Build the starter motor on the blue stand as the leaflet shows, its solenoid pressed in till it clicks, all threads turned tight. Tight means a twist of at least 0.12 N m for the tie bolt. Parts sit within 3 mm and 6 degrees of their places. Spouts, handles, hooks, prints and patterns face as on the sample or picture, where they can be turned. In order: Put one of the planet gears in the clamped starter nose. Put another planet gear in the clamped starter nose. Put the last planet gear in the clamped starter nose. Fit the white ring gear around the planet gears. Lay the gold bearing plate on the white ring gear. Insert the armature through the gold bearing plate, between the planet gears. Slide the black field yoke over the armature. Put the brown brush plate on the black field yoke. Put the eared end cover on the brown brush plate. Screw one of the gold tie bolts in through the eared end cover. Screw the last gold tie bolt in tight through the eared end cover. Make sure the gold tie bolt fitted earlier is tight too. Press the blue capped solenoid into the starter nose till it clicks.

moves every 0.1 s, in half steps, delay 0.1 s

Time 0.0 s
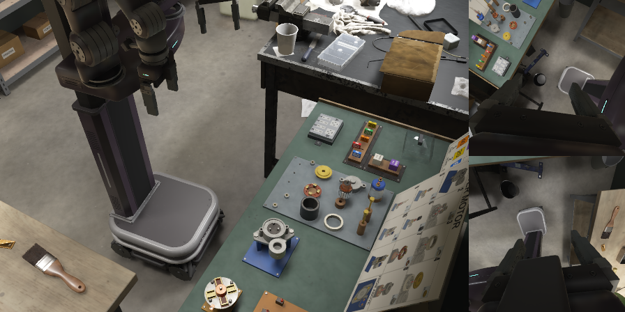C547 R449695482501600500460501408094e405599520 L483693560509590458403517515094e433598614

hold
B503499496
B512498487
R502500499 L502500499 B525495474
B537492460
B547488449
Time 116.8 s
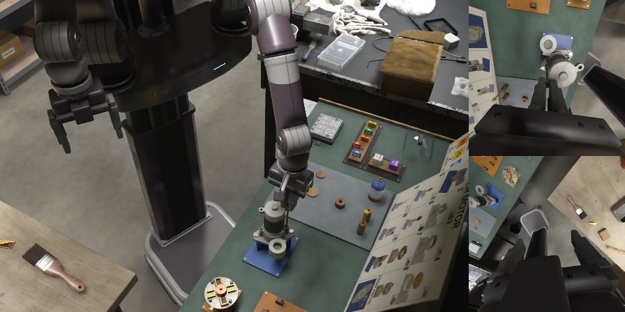C547 R425665416501600500407500463094e420569474 L526737427499600501416499555011e514627471

hold
L501498502500500500497
L501498502500500500507
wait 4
L501498502500546500500
L501498502500590500500
L501498502500608500500
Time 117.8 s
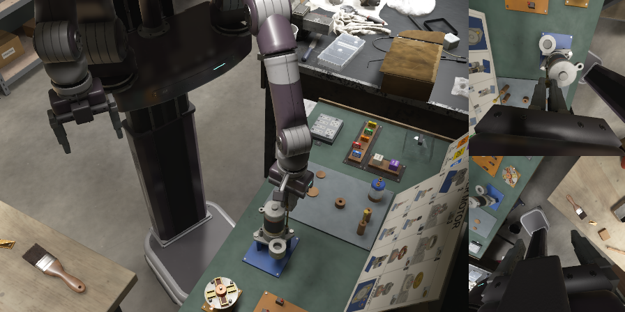C547 R425665416501600500407500463094e420569474 L526737427499600502423499564011e514627471

L502498504498608501500
L502498504498608501500
Re499500498 L500498504500610500500e498506505
L500498504500608500500
L500498504500608500500
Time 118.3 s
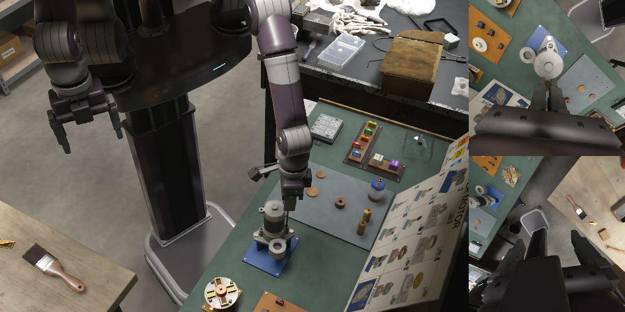C547 R425665416501600500407500464094e420569474 L526737427500600501511499599011e514628472

L501498506500608500500
L501498506500610500500
L501498506502612499500
L501498506502610499500
L502498508500610500500
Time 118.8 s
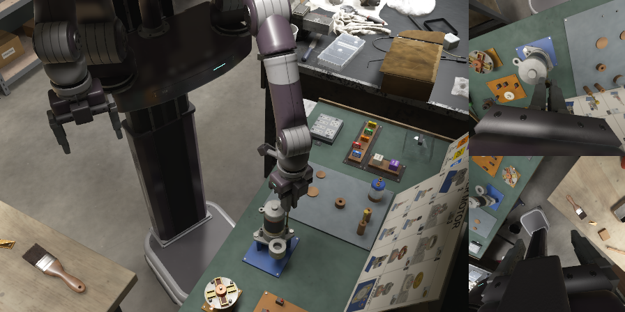C547 R424665416501600500407501464094e420569474 L526737427500600501589500545011e514628472

L502498508500610500500
L504498507502610499500
L504498507502610499500
L504498507502612499500
L506498506500610500500
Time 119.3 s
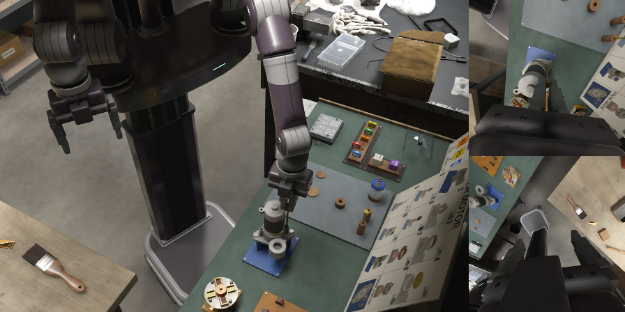C547 R424665416501600500407501464094e420569474 L525737427499600501587501450011e514628472

L506498506499610498500
L506498506499608498500
L506498506501610497500
L506498506502610499500
L506498503500610500500
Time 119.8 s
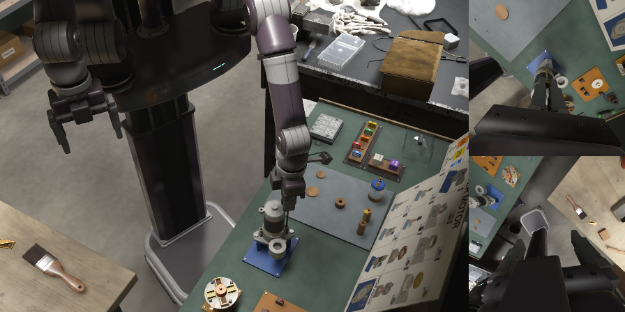C547 R424665416501600500407501463094e420569474 L525737427499600501505501400011e514628472

L506498503499610498500
L506498503499608498500
L506498503499604498500
L506498503500574500500
L505498502500540500500
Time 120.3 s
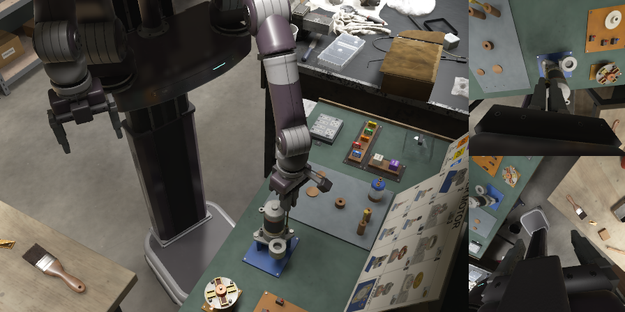C547 R424665416501600500407501463094e420569474 L525737427499600501420500440011e514628471

L504498503499514498500
hold
hold
L501498502500500500500
hold
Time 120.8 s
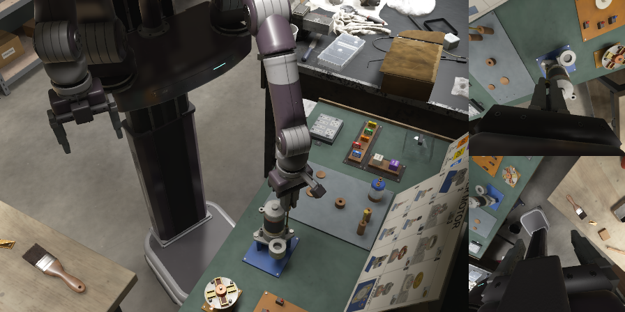C547 R424665416501600500407500463094e420569474 L526737427499600501411500455011e514628471

hold
hold
L499498503500500500500
hold
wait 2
L499498503500500500510
